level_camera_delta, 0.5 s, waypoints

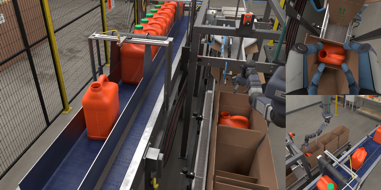R 672 945 1535, 5 91 42, 69 27 -67, 77, tips 0 -47 146, 47 0 146, 0 46 146, -47 0 147. Base. Camera 1538, 0 55 84, 100 1 0

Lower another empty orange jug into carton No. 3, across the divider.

R458474547505462485501t500500500i501500500m500500499r500500500 B500500500
